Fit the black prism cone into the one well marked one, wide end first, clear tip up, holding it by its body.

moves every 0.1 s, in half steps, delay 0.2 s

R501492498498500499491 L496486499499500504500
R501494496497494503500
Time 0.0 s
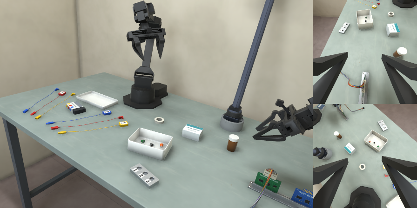C524 R500551463529583453407513465066 L577581385436572527547510588066

R501496492496482511487
R502504484496462522500
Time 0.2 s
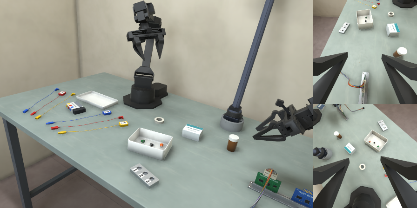C524 R500551463529583453407513465057 L577581385436572527547510588066

R503512477494442532491
R505518472493426540500
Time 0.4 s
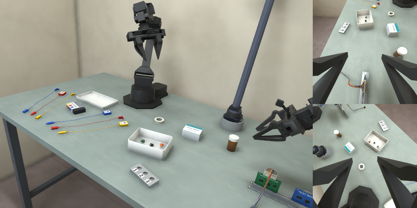C524 R500552463529584454409510460048 L577581385436572527547510588066

R504524469492416542490
R507526466492412542500
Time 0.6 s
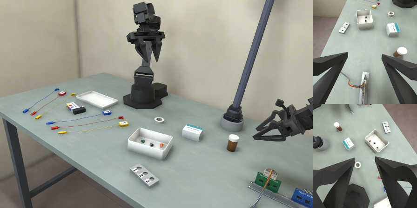C524 R500554461529586458417501444039 L577581385436572527547510588066

R505528465493410540490
R507526462491408538500
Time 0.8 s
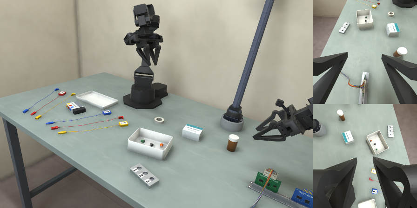C524 R501556459528589464435490425029 L577581385436572527547510588066

R507528460492406536500
R508530458494406532500
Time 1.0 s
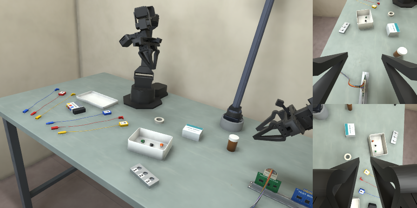C524 R501560456526591469458482411020 L577581385436572527547510588066

R509534456494406530500
R507536455495404528500
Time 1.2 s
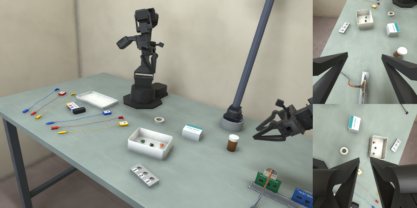C524 R502563453525594475486478403020 L577581385436572527547510588066

R508536454496404526500
R510538454497402525500
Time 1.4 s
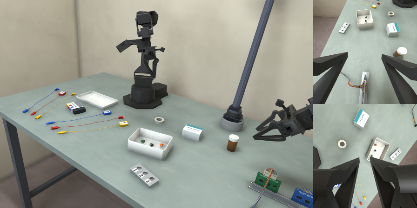C524 R503567450523595481515477404020 L577581385436572527547510588066

R510540452497402523500
R510540452499402519500
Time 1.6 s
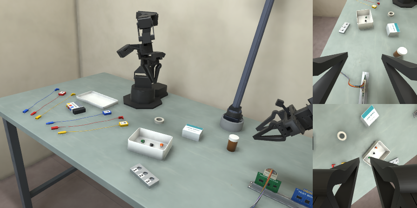C524 R503572446520597488550479416020 L577581385436572527547510588066

R509540452498402516500
R509538452499402514500
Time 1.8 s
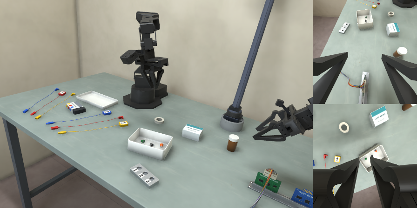C524 R504575443518598492568482429020 L577581385436572527547510588066

R510538452499402513500
R512538455500402511500
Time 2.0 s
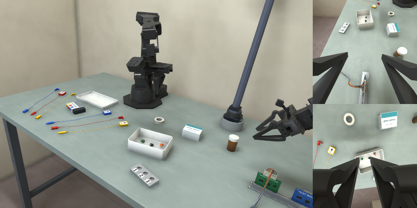C524 R505579440515599497587485452020 L577581385436572527547510588066

R511536457501400509500
R510536459500400506500
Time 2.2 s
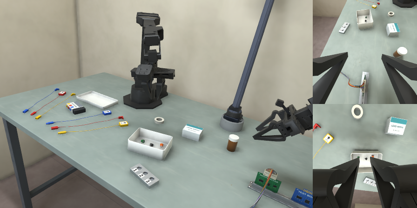C524 R505583436512599502597489479020 L577581385436572527547510588066

R510534459500400506500
R512534460500402504500
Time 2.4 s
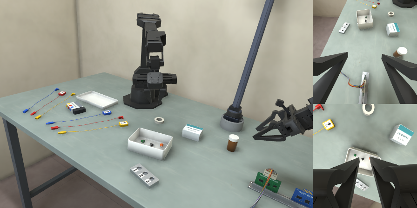C524 R506588433508599506598491516020 L577581385436572527547510588066

R511532461503402503500
R510530465504402501500
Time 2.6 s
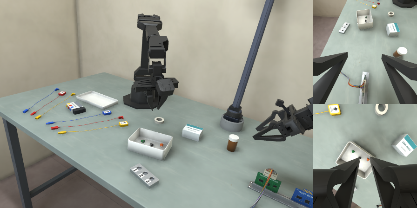C524 R507591431505600508593492537020 L577581385436572527547510588066

R508528469504400501500
R507526473506400500500
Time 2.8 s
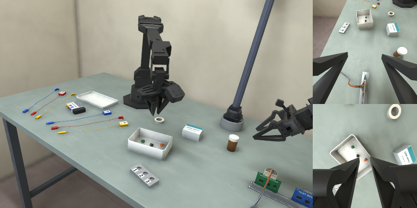C524 R508596428501599512574491567020 L577581385436572527547510588066

R508526475507400499500
R508524480510402497500
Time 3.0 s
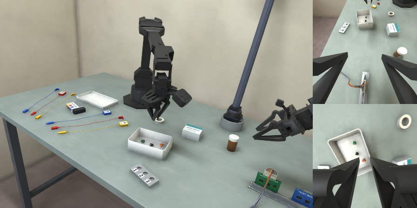C524 R508599426497599514551489586020 L577581385436572527547510588066

R507522483510404497500
R505518487510410497500
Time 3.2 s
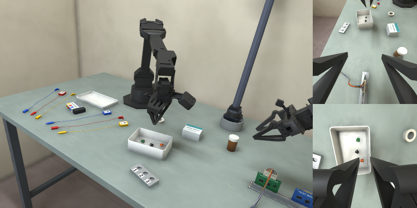C524 R509601425494599516530487594020 L577581385436572527547510588066

R504514489510420497500
R504508491508438497500
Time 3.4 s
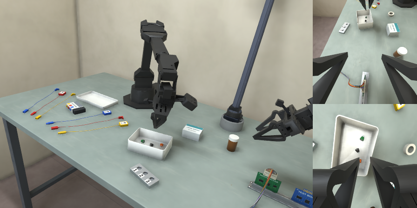C524 R509604424491598518503483598020 L577581385436572527547510588066

R502502490505456498500
R500496489503474499500
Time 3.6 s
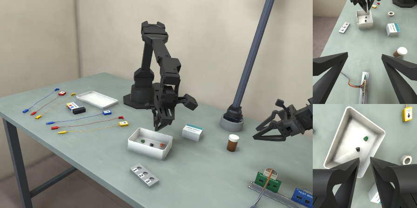C524 R509606424488597519480479596020 L577581385436572527547510588066

hold
hold
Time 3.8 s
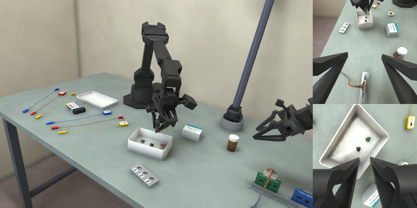C524 R509607424486597520468477592020 L577581385436572527547510588066

hold
hold
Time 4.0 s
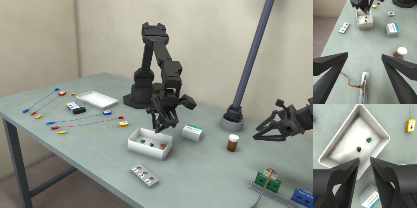C524 R509607424485597520466476591020 L577581385436572527547510588066

R502492490489502500500
R500500489483506500500
R499528493481510503500
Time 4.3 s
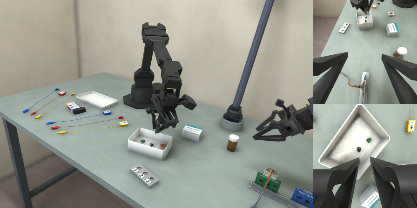C524 R509607424485597520466476591020 L577581385436572527547510588066

R497548497483512504500
R500550496
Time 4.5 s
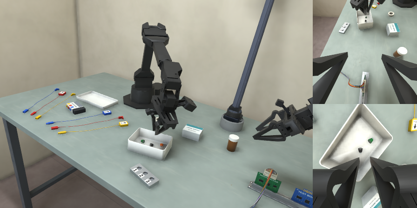C524 R509610423486597518468478592020 L577581385436572527547510588066

R500548494
R500540496
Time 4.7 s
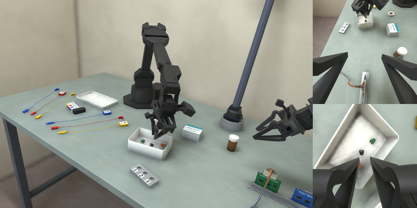C524 R508614423485598515472482594020 L577581385436572527547510588066

R499526497
R498512499
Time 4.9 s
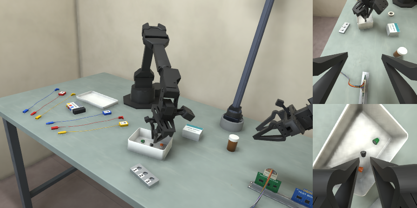C524 R508619423485598513472483595020 L577581385436572527547510588066

R498504499500502500500
hold
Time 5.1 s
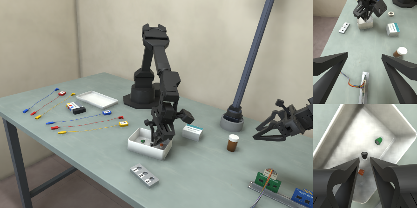C524 R508621423485598513472483595020 L577581385436572527547510588066

hold
hold
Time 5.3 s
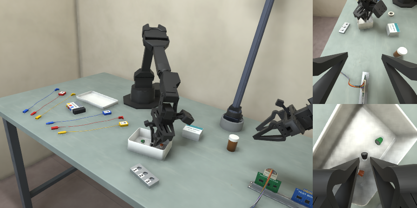C524 R508622423485598513472483595020 L577581385436572527547510588066

hold
R500492494498504499500
R503492493498506499497
hold
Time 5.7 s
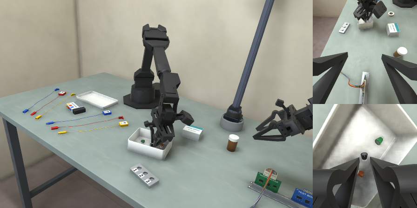C524 R508622423485598514473482595020 L577581385436572527547510588066

R502488490496504499496
R502488490
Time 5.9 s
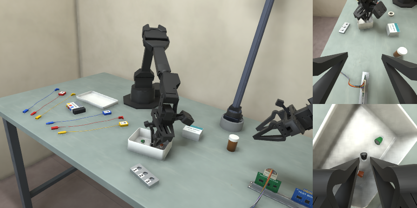C524 R508622423485598514474482595020 L577581385436572527547510588066

R502488490496502499497
hold
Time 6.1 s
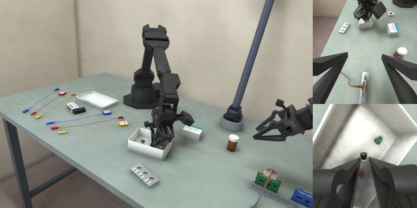C524 R509622423485598515475482595016 L577581385436572527547510588066

R502488490496502499497
hold
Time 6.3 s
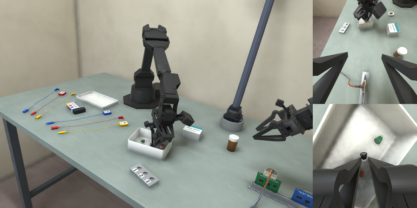C524 R509622423485598515475482595013 L577581385436572527547510588066

R501488492496502499497
hold
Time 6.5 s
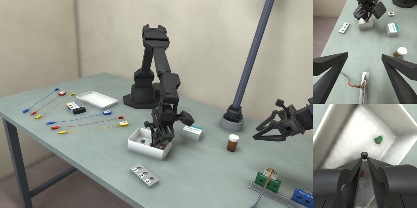C524 R509622423485598515475482595010 L577581385436572527547510588066

hold
hold
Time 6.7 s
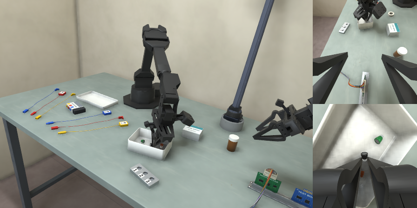C524 R509622423485598515475482595010 L577581385436572527547510588066

R501458487493500497500
R500426483491500496500
R497390475487504490500
R490364466481510482500
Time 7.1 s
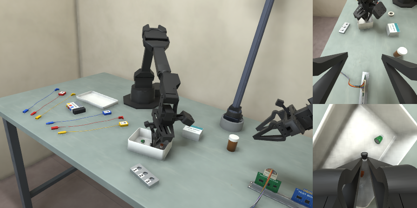C524 R509622423485598515475482595009 L577581385436572527547510588066

R480374453474522464500
R470398441470534447500
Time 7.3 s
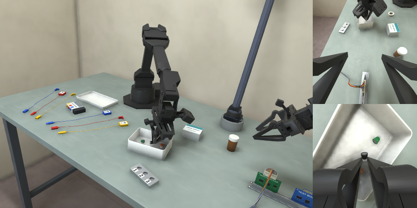C524 R509618423486598515475482595009 L577581385436572527547510588066

R462432429469544432500
R460454417472546424500
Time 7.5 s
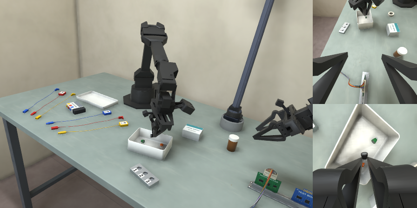C524 R508608420497599511479489597009 L577581385436572527547510588066

R461462415476544419500
R463472416482542415500
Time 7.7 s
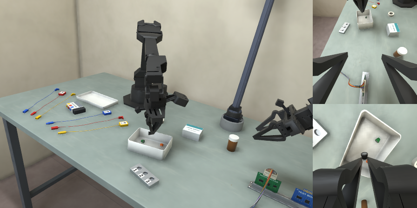C524 R504605415517598504490498599010 L577581385436572527547510588066

R463482416485540414500
R463488414486538412500
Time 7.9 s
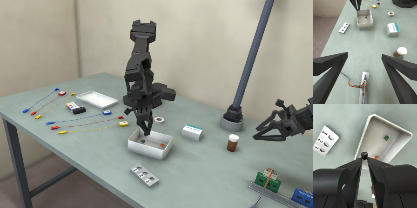C524 R502603410533594497499503600010 L577581385436572527547510588066

R466498413486534417500
R473508416485530425500
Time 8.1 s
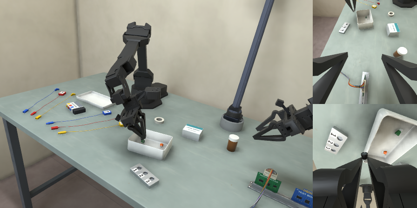C524 R499603404554584490511504599010 L577581385436572527547510588066

R486520428487522445500
R501528442489514468500
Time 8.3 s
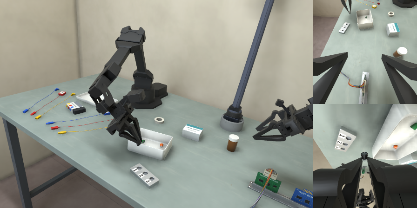C524 R496604398571568482522502597010 L577581385436572527547510588066

R512524460
R513516473491504494500
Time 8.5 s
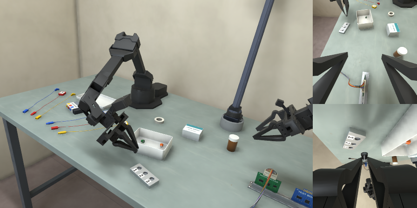C524 R494607392580554475530500595010 L577581385436572527547510588066

hold
hold
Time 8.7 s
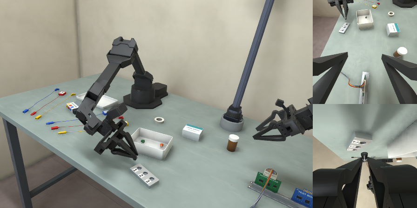C524 R494611389582550473532499595009 L577581385436572527547510588066

hold
R501486492
